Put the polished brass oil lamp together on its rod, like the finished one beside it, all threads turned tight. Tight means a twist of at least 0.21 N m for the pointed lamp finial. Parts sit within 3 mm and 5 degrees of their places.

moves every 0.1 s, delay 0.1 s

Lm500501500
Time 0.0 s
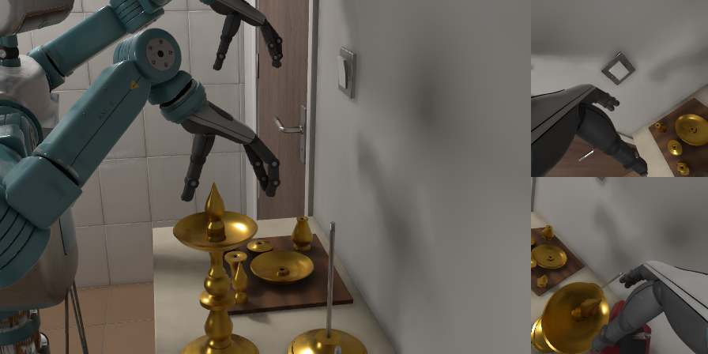C520 R482585460500600500597500526096t515488623i521606624m504606625e419578409 L487557555500600500404500474096t515512623i521394624m504394625e426535606

L500511501499500500500t500494501i500506501m500506500
L501527503497499499500t500489501i500511501m500512500
L502543505496498498500t500488501i500512501m500512500
L502552506495497498500t500487500i500512500m500512500
L502556506494497498500t500498500i500501500m500501500
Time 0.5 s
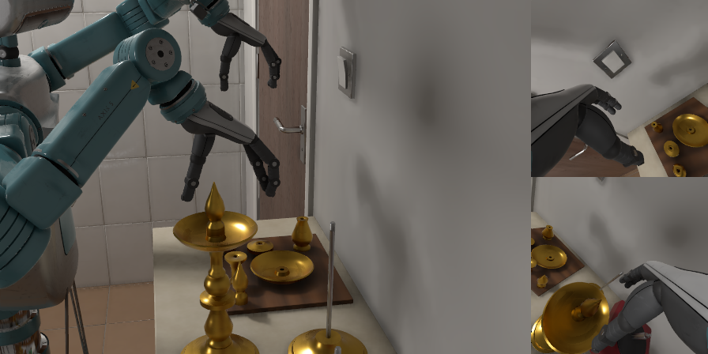C520 R482585460500600500597500526096t515488623i521606624m504606625e419578409 L488575557503600494404501471072t515497624i521410626m504409625e428544614

L502557506494498498500t500491500i500505500m500503500
L501557508494498498500t500497500i500502500m500503500
L501556511494497498500t500495500m500505500
L499553518494497498500i500503500m500505500
L497549526493497497500t500490500i500506500m500503500
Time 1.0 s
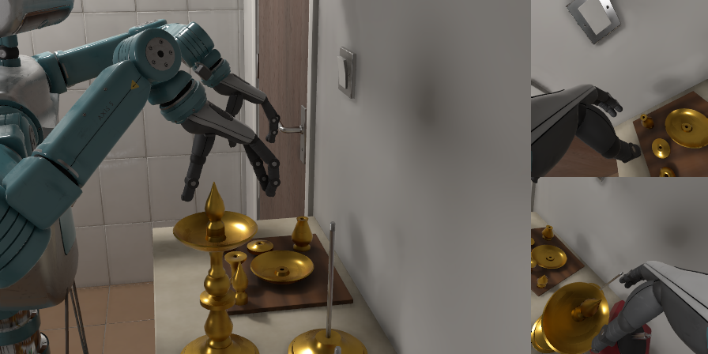C520 R482585460500600500597500526096t515488623i521606624m504606625e419578409 L488604563507598483406501466064t515492625i521413626m504413625e429560627

L494543536493497497500t500499500i500501500
L492537543493497498500t500495500i500503500m500503500
L491529549494497498500t500504500i500499500m500501500
L490523552494497498500
L489520553494497498500m500499500
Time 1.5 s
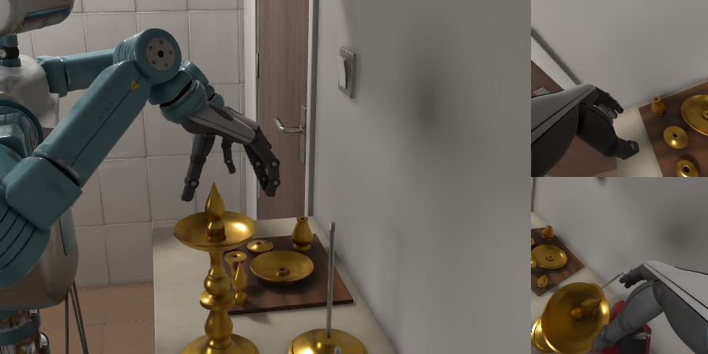C520 R482585460500600500597500526096t515488623i521606624m504606625e419578409 L484621587513595472408501461060t515490625i521415626m504415625e415574650

L488519553495498498500
L488520553495498498500
L487521553495497498500
L485523551494497498500
L483524550494497497500
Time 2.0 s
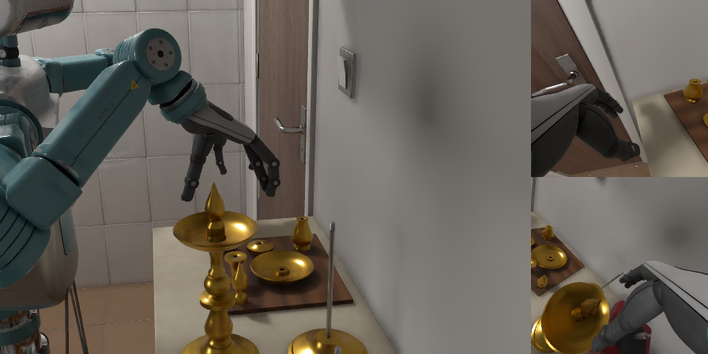C520 R482585460500600500597500526096t515488623i521606624m504606625e419578409 L477632614518591463410501457061t515491625i521415626m504415625e391581666

L482526549494497497500
L481527548495497498500
L483525541495498498500
L486521533496498499500
L491513521498499499500
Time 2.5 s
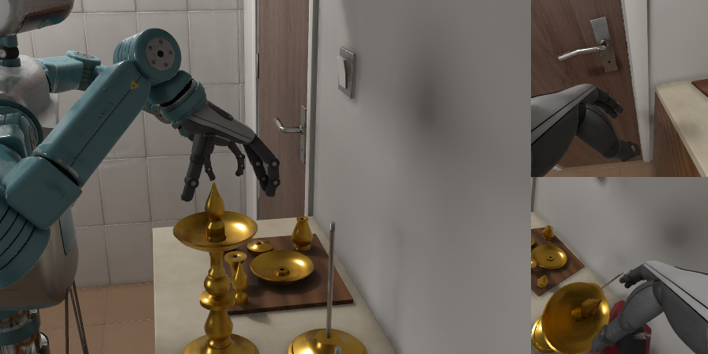C520 R482585460500600500597500526096t515488623i521606624m504606625e419578409 L469643633523587457412500453061t515491625i521415626m504415625e371583671

L496505509
hold
hold
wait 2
R500497500 L501497500
R499489500e499491500 L500489500e497498498
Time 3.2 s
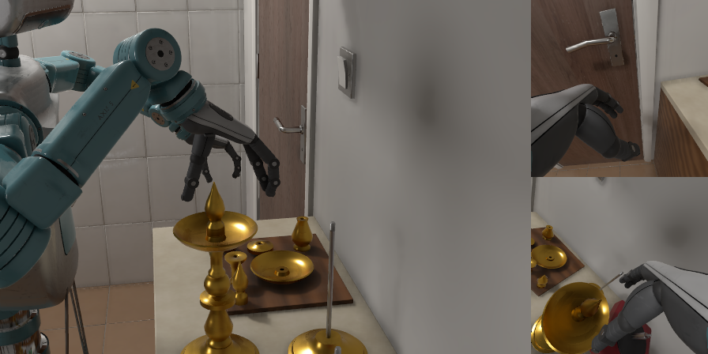C520 R482584460500600500597500526096t515488623i521606624m504606625e419577409 L468644636524587456412501453061t515491625i521415626m504415625e369583671

R499480500e498481500 L500480500e494494497
R498474499500500499500e495472499 L499474500e494490496
R499474499e493467498 L499474500e495489496
R501476500e493465498 L500475500e495489496
R502480501e494470499 L501481500e497491496
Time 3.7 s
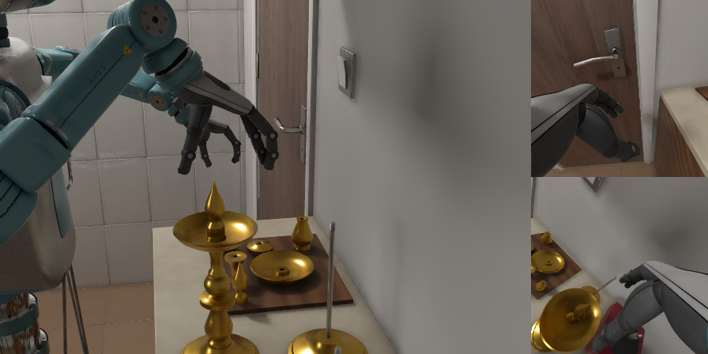C520 R481572460500600500596499526096t515488623i521606624m504606625e416562408 L468631636524587456412500453061t515491625i521415626m504415625e366579669

R501488501500500501500e497481499 L501489500e498495495
R501496500e500494500 L501497500e499500497
R501501500 Le499503499
L500501500
hold
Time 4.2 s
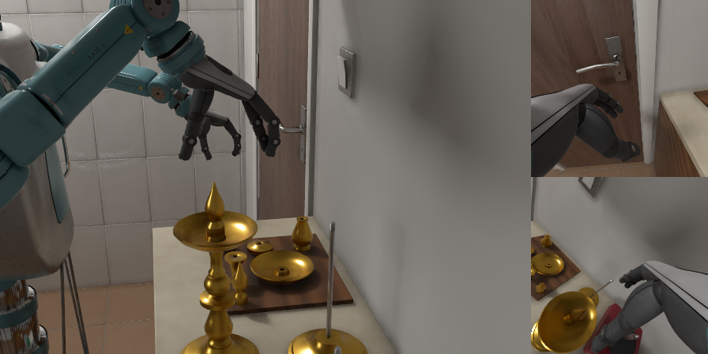C520 R482569460499600500596501526096t515488623i521606624m504606625e416558408 L468629636524587456412500453061t515491625i521415626m504415625e366578668

hold
hold
B500493495
B501480485
B502465474
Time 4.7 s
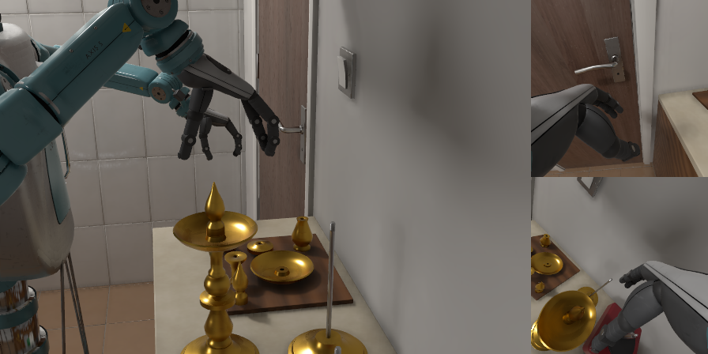C520 R481568453500600500597500523096t515488623i521606624m504606625e415558403 L472629628523586455410500456061t515491625i521415626m504415625e369578664

B503453466
B503445461
B502443458
B502445459
R499499500 B502452464
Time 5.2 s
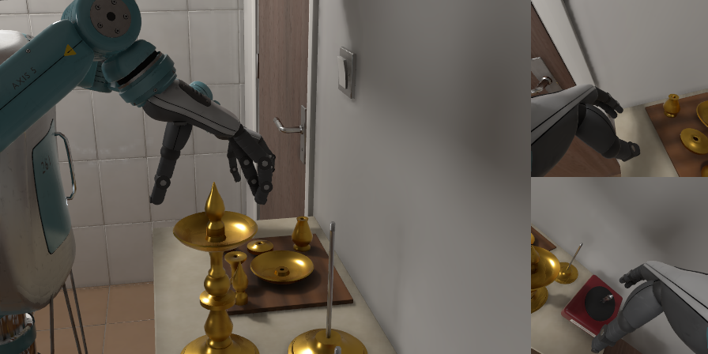C520 R476569410500600500600500510096t515488623i521606624m504606625e403558369 L492629585516587453405500468061t515491625i521415626m504415625e396578634

B502462472
L500501502499500500500 B501476482
B500491493
hold
hold
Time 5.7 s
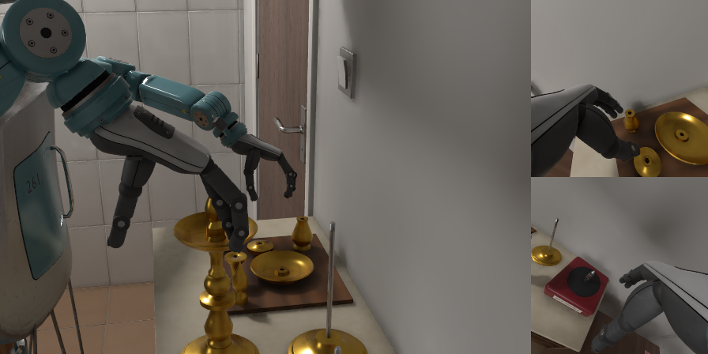C520 R472569392500600500600500504096t515488623i521606624m504606625e396558356 L498629566513587452403500474061t515491625i521415626m504415625e406578620

L500500501
hold
hold
hold
hold
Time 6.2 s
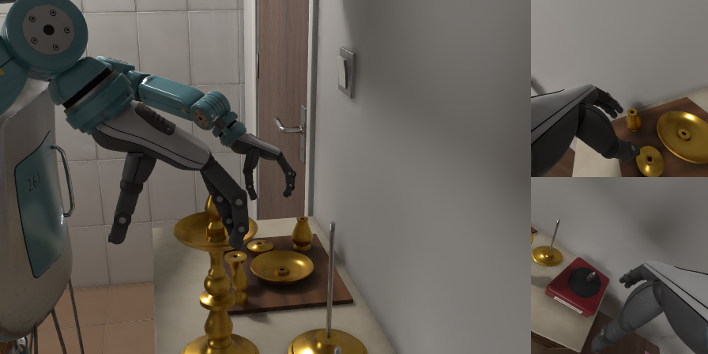C520 R472569393500600500600500504096t515488623i521606624m504606625e396557356 L498629567513586452403500474061t515491625i521415626m504415625e405578621

hold
R494509497500496500500e514538504 L507504500
R487519495500493500500e519564509 L513508502
R485529495500491500500e509565512 L519511502
R487539501500488500500e491549511 L525513503
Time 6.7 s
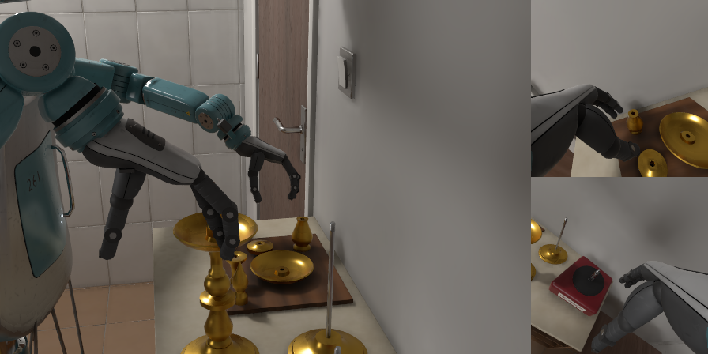C520 R468578391500600500599500515096t515488623i521606624m504606625e401577359 L504632567513587452403500474061t515491625i521415626m504415625e409580619

R491545513500484500500e482536509 L528515503
R503540527499483501500e489515503 L524514503
R514528538499484501500e505497499 L517510503
R517511543500486500500e518483497 L509505502
R516499544501487500500e525476497 L503501501
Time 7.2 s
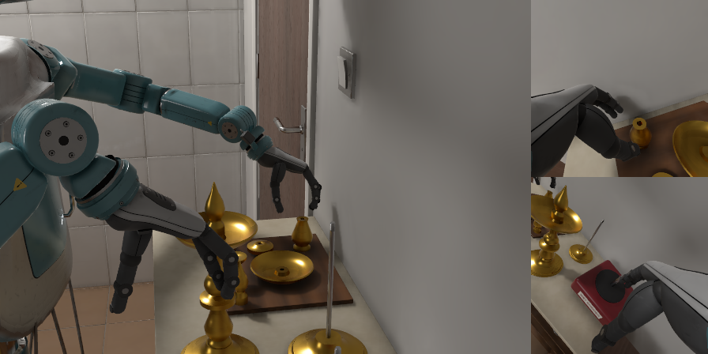C520 R471592408500600499591501542096t515488623i521606624m504606625e400583361 L513637569513586451403500474061t515491625i521415626m504415625e417584614

R513491540501488500500e529476500
R512487536501489500500
R512484534501490499500
R511483533501491499500
R509484529500492500500
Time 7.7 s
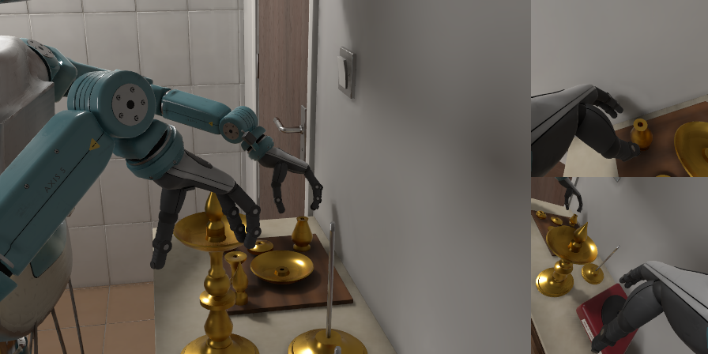C520 R477585426500600500581500558096t515488623i521606624m504606625e419580366 L513637569513587452403500474061t515491625i521415626m504415625e417584613

R506490519500495500500
hold
hold
hold
hold
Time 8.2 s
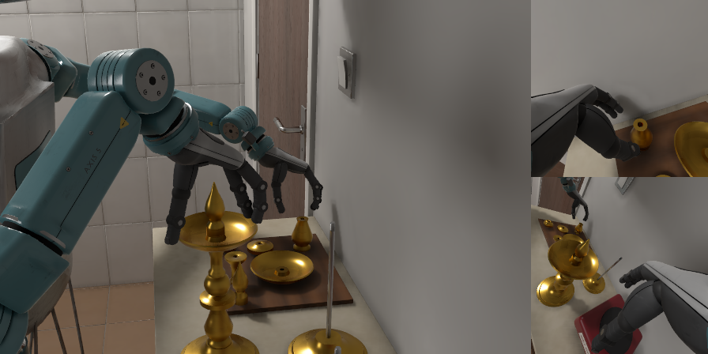C520 R478584430500600500580500560096t515488623i521606624m504606625e425580370 L513637569513586452403500474061t515491625i521415626m504415625e417584613

hold
L502513494
L504525487
R500500500 L504529485
L504525487
L503520489
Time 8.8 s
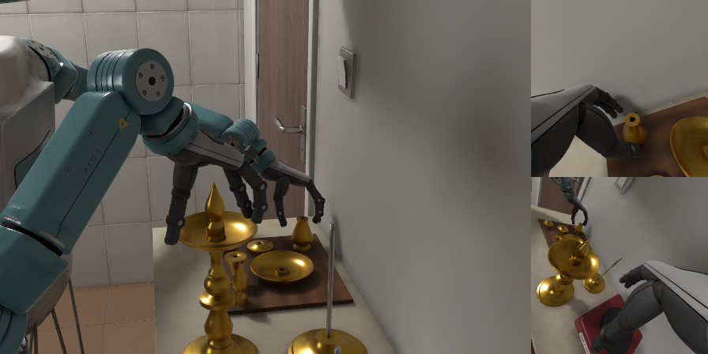C520 R478583430500600500580500560096t515488623i521606624m504606625e425580370 L515648563513586451403500474061t515491625i521415626m504415625e420590609

L502516492
L501509496
hold
hold
hold
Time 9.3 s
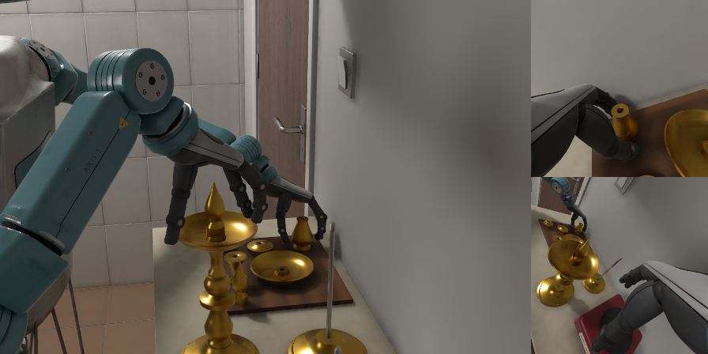C520 R478583430500600500580500560096t515488623i521606624m504606625e425580370 L515652561513586452403500474061t515491625i521415626m504415625e421593607

Lt500495500i500504500m500505500
hold
Li500504500m500505500
Lt500496500i500505500m500505500
Lt500496500i500505500m500505500
Li500505500m500505500
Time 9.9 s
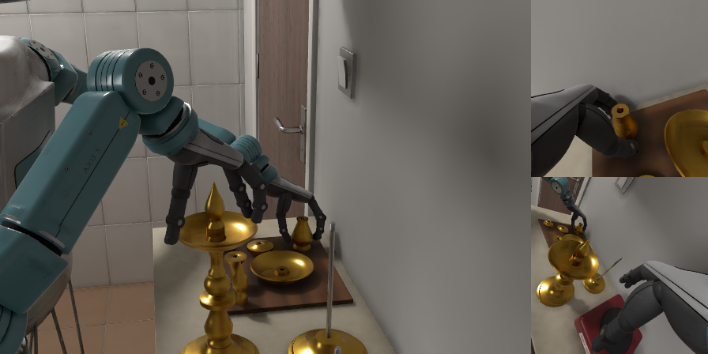C520 R478583430500600500580500560096t515488623i521606624m504606625e425580370 L515652561513586452403500474049t516486625i521421626m504422625e421593607

Lt500496500i500506500m500505500
Lt500496500i500506500m500505500
Lt500496500i500506500m500505500
Lt500501500i500501500m500505500
Lt500495499i500505499m500501499
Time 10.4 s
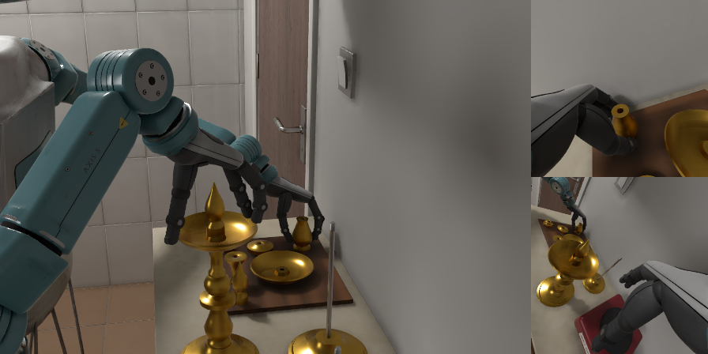C520 R478583430500600500580500560096t515488623i521606624m504606625e425580370 L515652561513586452403500474040t515484625i521427626m504429626e421593607

Lt501483496i500511497m500504498
Lt502472493i499518495m500507497
Lt502470491i499519494m500509497
L500492499t502471492i499520494m500509497
L500480498
L502469492500501500500m501510497
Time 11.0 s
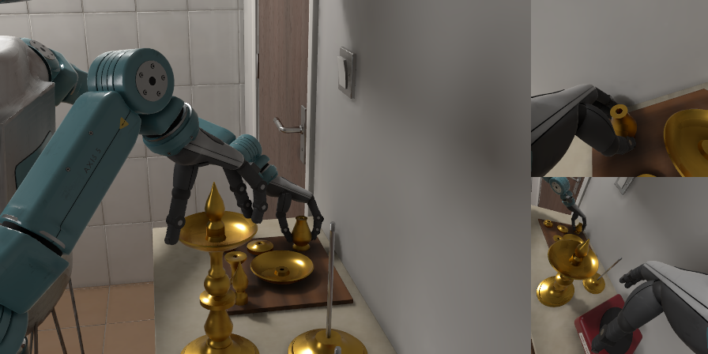C520 R479584430500600500580500560096t515488623i521606624m504606625e425580370 L515649561513587452403500474036t514480624i521429625m504430625e421592607

L502467484500502500500t504471492i499519495
L502469474500504500500
L503469466500506500500
L503468460500507500500
L503468457500507500500
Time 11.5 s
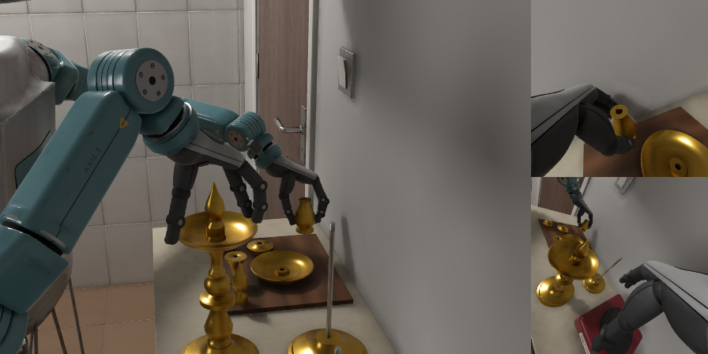C520 R478583430500600500580500560096t515488623i521606624m504606625e425580370 L517632544508587451401500483036t514480624i521429625m504430625e426588605

L503468457500507500500
L503468457500508500500
L503468457500508500500
L503468457500507500500
L503468458500507500500
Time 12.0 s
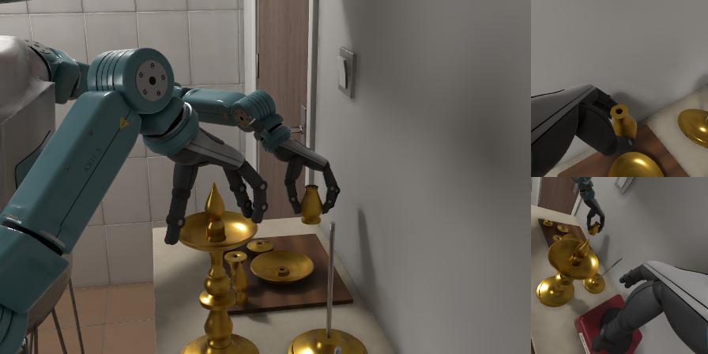C520 R478583430500600500580500560096t515488623i521606624m504606625e425580370 L518618524502587451400500495036t514480624i521429625m504430625e438584595

L503468458499507500500
L503468457499507500500t505471492
L503468457500507500500
L503468457500507500500
L503468457500507500500
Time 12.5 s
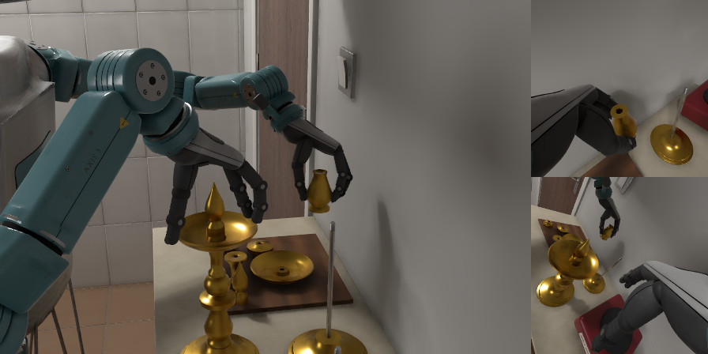C520 R478583430500600500580500560096t515488623i521606624m504606625e425580370 L519600499495587451400499509036t515481624i521429625m504430625e449577580

L503469457500507499500
L503471456500507499500
L503477455500507500500
L503486455499507500500
L502497460499506500500
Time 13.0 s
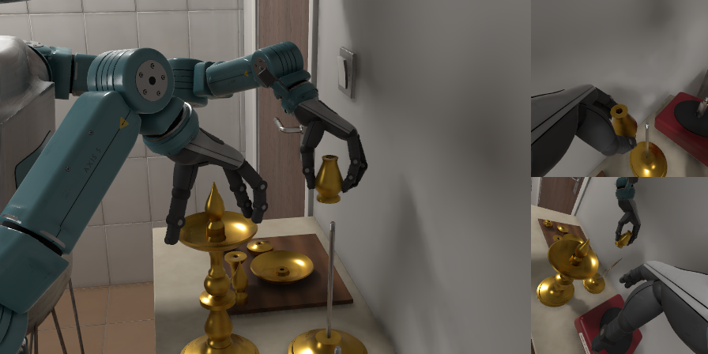C520 R478583430500600500580500560096t515488623i521606624m504606625e425580370 L521590478489587452402499521036t516481624i521429625m504430625e456568560

L502506470500504499500
L501508482500502499500
L500504493
hold
L500499501500500500500
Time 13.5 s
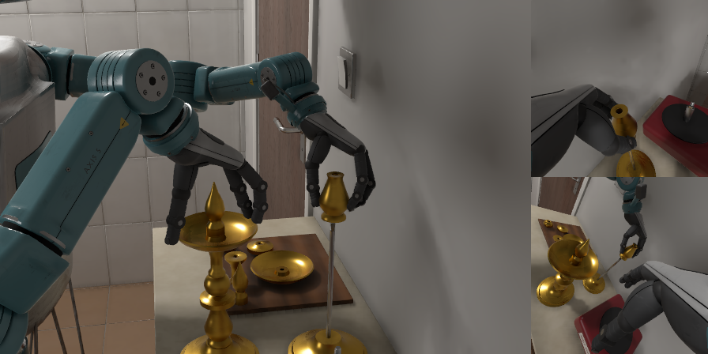C520 R478583430500600500580500560096t515488623i521606624m504606625e425580370 L521592469487587452403500525036t516481624i521429625m504430625e457568552

hold
hold
L499499501501500500500
L499501501
L499502501501501500500
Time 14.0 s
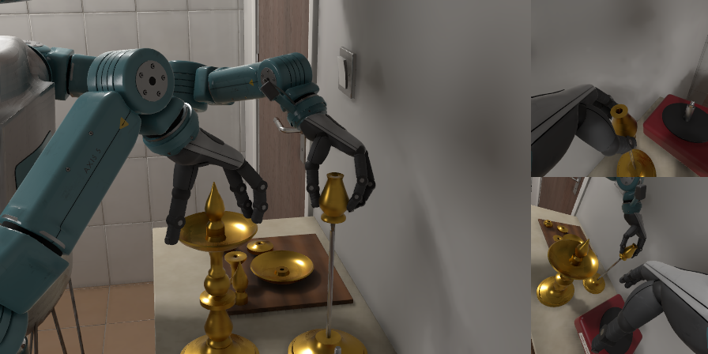C520 R478583430500600500580500560096t515488623i521606624m504606625e425580370 L521593469487587453403499525036t516481624i521429625m504430625e457568552

L500503501
L500503500
L500503500
L499502500
L500502501
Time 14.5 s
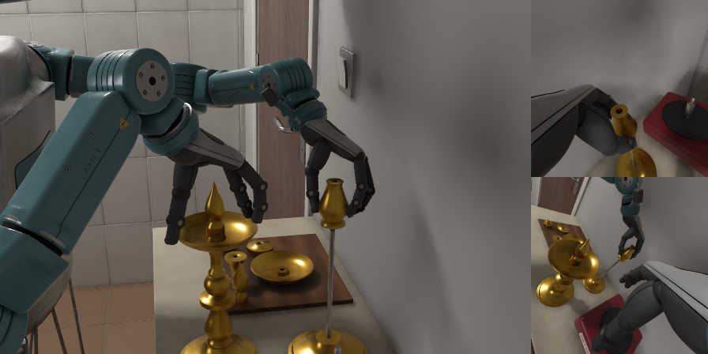C520 R478584430500600500580500560096t515488623i521606624m504606625e425580370 L521595469487587453403499526036t516481624i521429625m504430625e457569552

hold
hold
L499498500
hold
hold
hold
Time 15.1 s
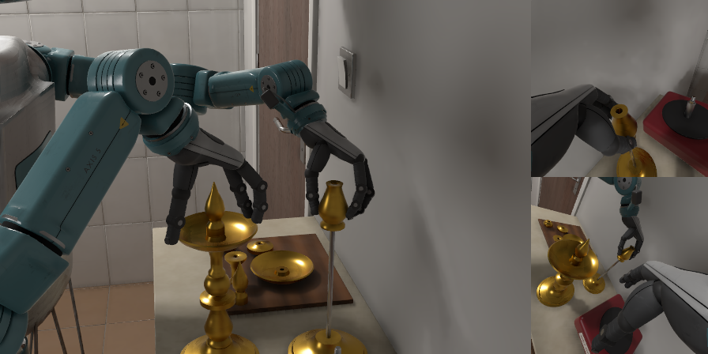C520 R478583430500600500580500560096t515488623i521606624m504606625e425580370 L521596469487587453403499526036t516481624i521429625m504430625e457569552

L500501500
L500504500500499500500
L500506500
L500505500
hold
hold
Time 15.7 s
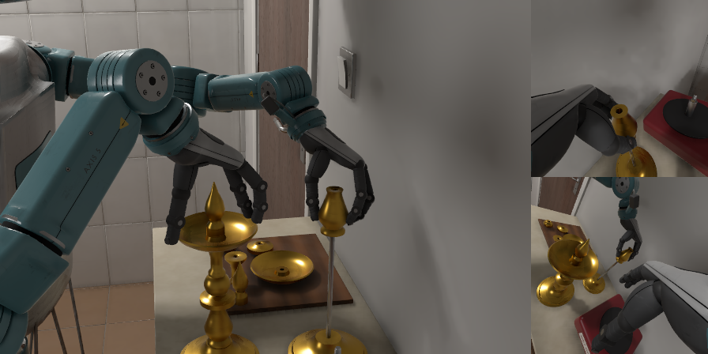C520 R478584430500600500580500560096t515488623i521606624m504606625e425580370 L521599469487587453403499525036t516481624i521429625m504430625e456571552

L499498501
hold
hold
L500513500
L500529500
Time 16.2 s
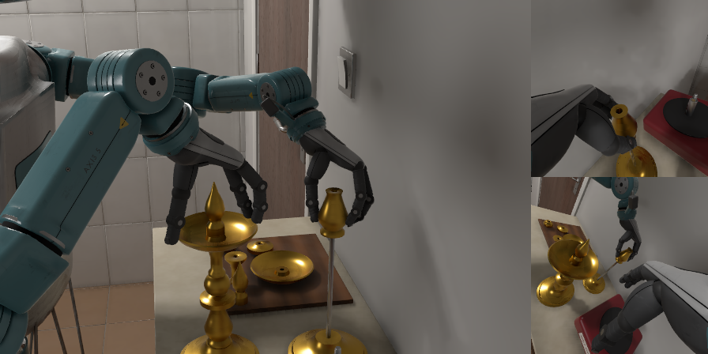C520 R478583430500600500580500560096t515488623i521606624m504606625e425580370 L521599469487587453403499525036t516481624i521429625m504430625e456572552

L500540500
L500542500
L499544500
L499545500t502470492m500508498
L500545501
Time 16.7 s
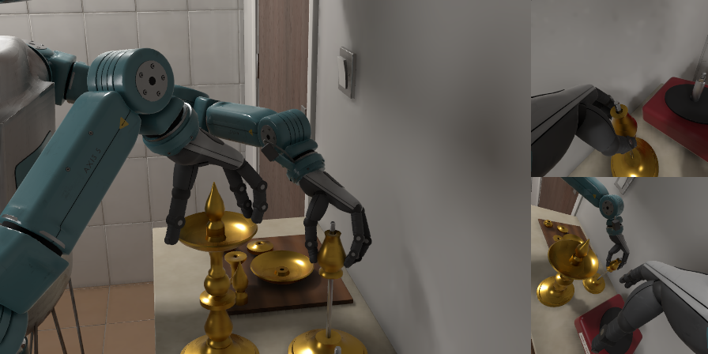C520 R478583430500600500580500560096t515488623i521606624m504606625e425580370 L521624469487587453403499525036t516480624i521429625m504430625e453583551

L500544501
L500541500
L500536500
L500525500
L500515501
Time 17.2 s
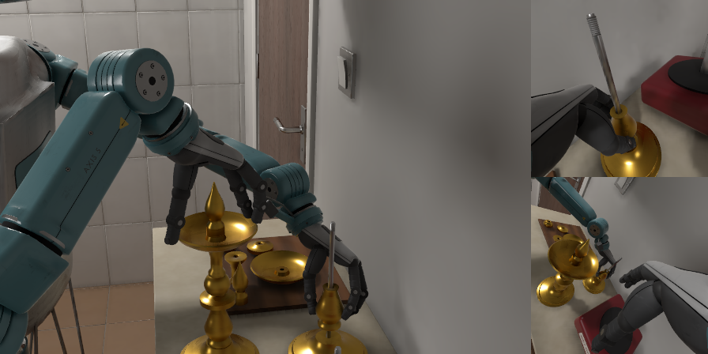C520 R478583430500600500580500560096t515488623i521606624m504606625e425580370 L521643469487587453403499525036t515480624i521429625m504429625e450591546

L500506501
hold
Lt504471492m501510497
hold
hold
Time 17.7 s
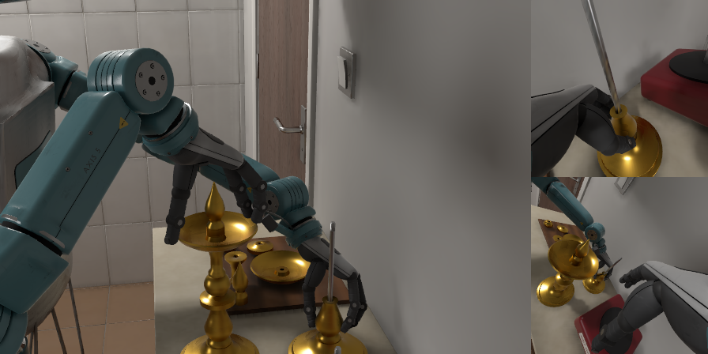C520 R478583430500600500580500560096t515488623i521606624m504606625e425580370 L521646469487587453403499525036t515480624i521429625m504430625e450591545

L500501500t501485497i500510498m500505499
Lt499500500i500500501m499500500
Lt499501500i500499500m500499500
Lt500501500i500499500m500498500
Lt500501500i500498500m500498500
Lt500502500i500497500m500497500
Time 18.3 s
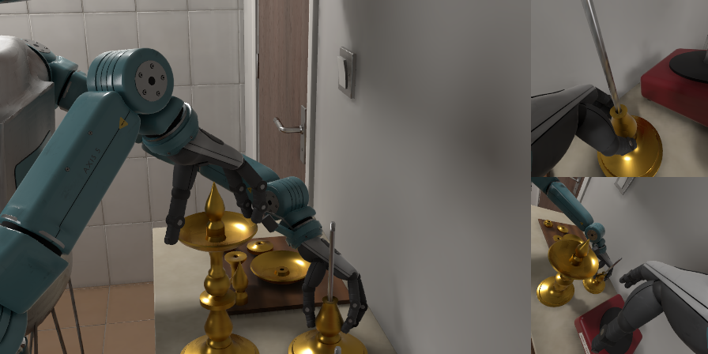C520 R478583430500600500580500560096t515488623i521606624m504606625e425580370 L521646469487587453403499525041t515483625i521426626m503427626e450592545

Lt500507500i500492500m500492500
Lt500511500i500488500m501487500
Lt500511500i500488500m501487500
hold
hold
hold
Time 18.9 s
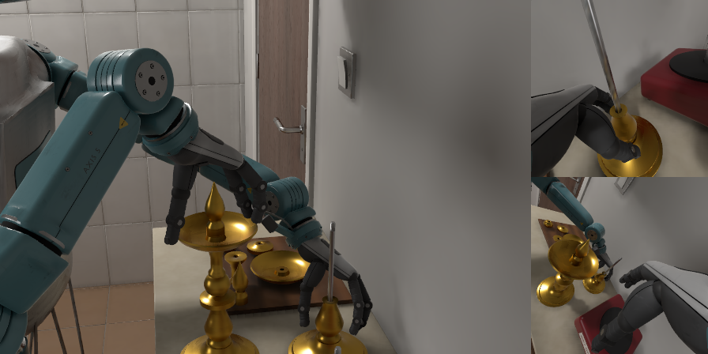C520 R478583430500600500580500560096t515488623i521606624m504606625e425580370 L521646469487587453403499525068t515495625i521412626m504412626e450592545

L502497507
L505494520
L507487527500498500500
L506478524499495500500
L503468510500492500500
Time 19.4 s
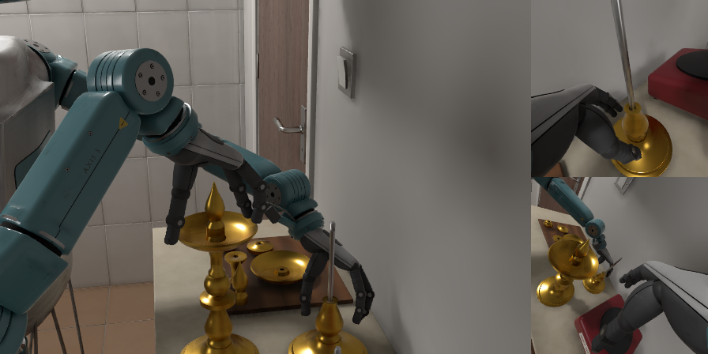C520 R478583430500600500580500560096t515488623i521606624m504606625e425580370 L523641478489587452402499522069t515496625i521411626m504412626e451590554

L499459494500488500500
L496453483500484500500
L494451480500482500500
L493451483500481500500
L492454489500481500500e505485489
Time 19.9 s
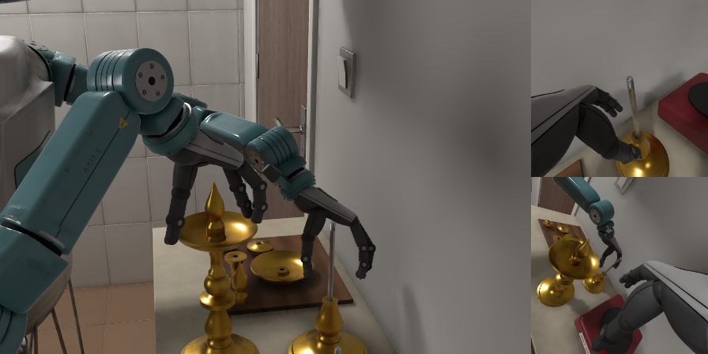C520 R478583430500600500580500560096t515488623i521606624m504606625e425580370 L522620472501587451400500497069t515496625i521411626m504412626e454581554

L490459499499481500500e505484496
L487466511499481500500e505479506
L484475525500481500500
L482485538500481500500e500487528
L481496546500482501500e498490534
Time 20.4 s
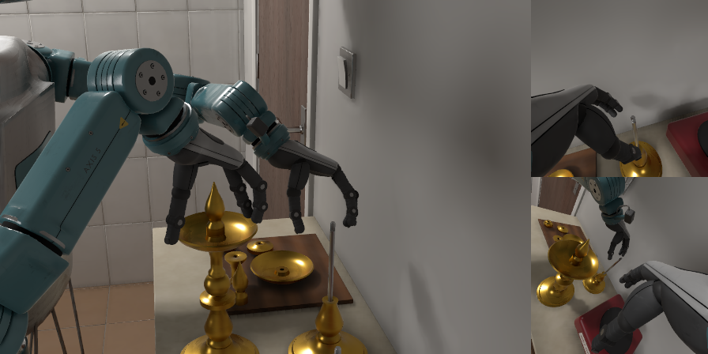C520 R478583430500600500580500560096t515488623i521606624m504606625e425580370 L515601480520587455408501460069t515496625i521411626m504412626e456573559

L480505550500481501500
L479513550500481501500
L479520549501481501500e491506530
L480526547501481501500e492496528
L481530545500481501500e493489526
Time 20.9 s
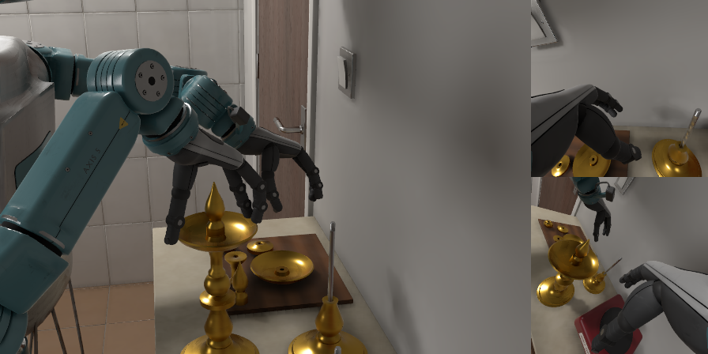C520 R478583430500600500580500560096t515488623i521606624m504606625e425580370 L506606503533587463425501434069t515496625i521411626m504412626e452572576

L481532545500482501500e493487523
L481532544500482501500e494487519
L482532543500482501500e494491516
L482532542500481501500e494495514
L482531542500481501500e495494511
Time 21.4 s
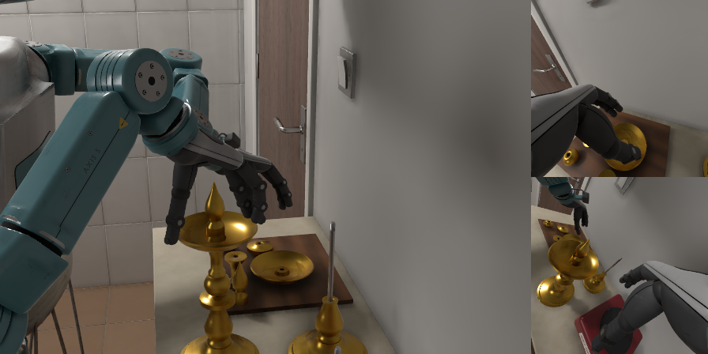C520 R478583430500600500580500560096t515488623i521606624m504606625e425580370 L496624529544587476453500412069t515496625i521411626m504412626e448567586

L482530543501482500500e494499511
L482531543501482500500e494502511
L482531543500481500500e492508512
L484528538500483500500
L487523531500487501500
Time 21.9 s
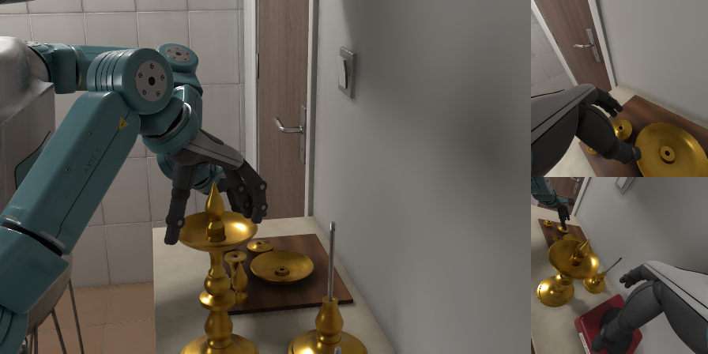C520 R478583430500600500580500560096t515488623i521606624m504606625e426580370 L487640552550586492484500401069t515496625i521411626m504412626e444570592

L492515520500491501500
L496506509
L499501502
hold
hold
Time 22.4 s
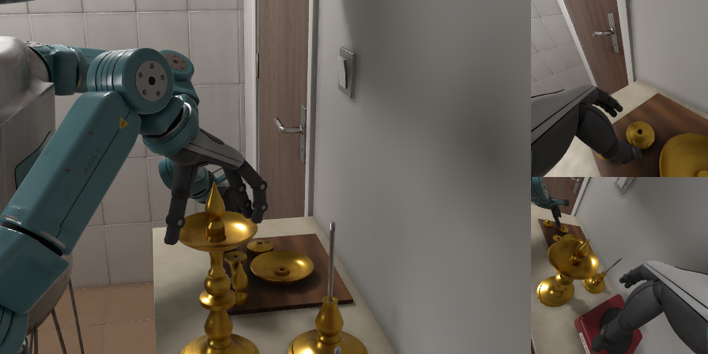C520 R478583430500600500580500560096t515488623i521606624m504606625e426580370 L485644557550587496492500400069t515496625i521411626m504412626e443572594

Li499499500
Lt500504500i498495500m500512496
Lt500510500i496489499m500532482
Lt500514499i495488499m501539464
Lt500512498i496490498m502531459
Li498494498m502514471
hold
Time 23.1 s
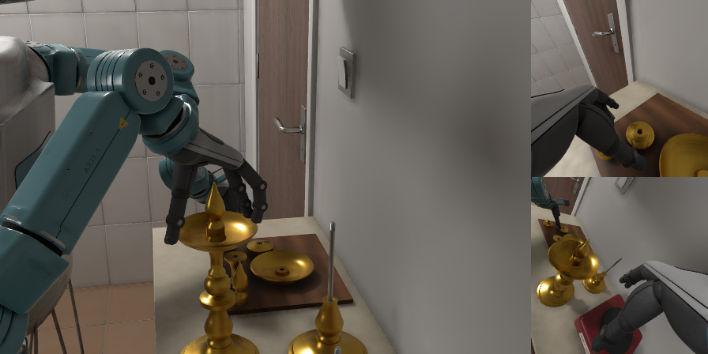C520 R478583430500600500580500560096t515488623i521606624m504606625e426580370 L485644557549587496492500400069t515511623i515398625m506456582e443572594

Lm500501494
Lt501501500m500500495
hold
L501502500t500490501i499503500
L504507499t500484501i500508500
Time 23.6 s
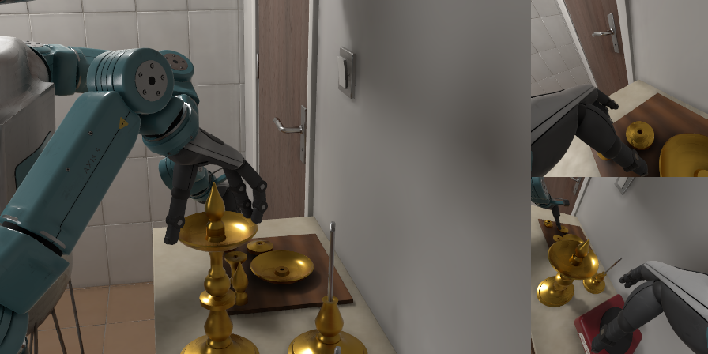C520 R478583430500600500580500560096t515488623i521606624m504606625e426580370 L485644557550587496492500400067t515510623i515400626m506457574e443572594

L507512499t500485501i500509500
L509515499t500494500i500506499
L510515499501501499500t500496501i500498500
L508513499t500489500i500506500m500500498
L506510499500500500500t500498500i500503500m500499500
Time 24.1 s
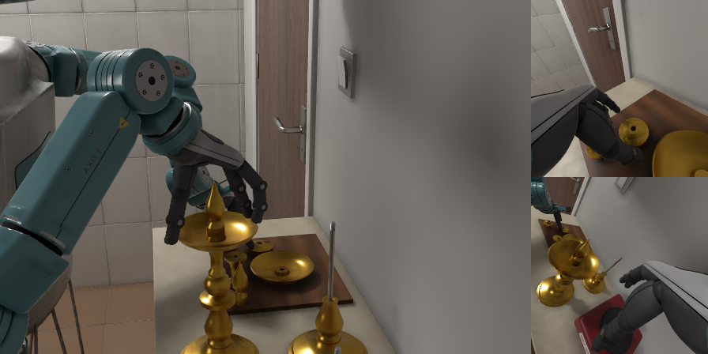C520 R478583430500600500580500560096t515488623i521606624m504606625e426580370 L489651557550587496491501400046t515494625i515408626m506457574e444576591

L505508499t500495500i500505500m500500499
L504508500t500505500i500499500m500500501
L504508500
L503506500
L502503500
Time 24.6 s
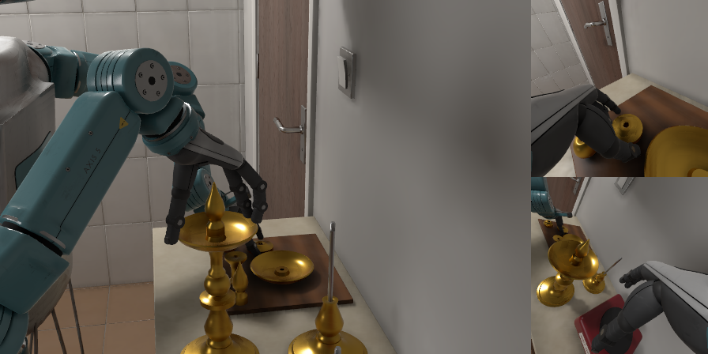C520 R478583430500600500580500560096t515488623i521606624m504606625e426580370 L491655556550587496492501400045t515494625i515412626m506456574e445578589

hold
hold
Li500498500
Lt500496500i500502500
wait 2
Lt500497500i500502500
Lt500497500i500502500
Lt500497500
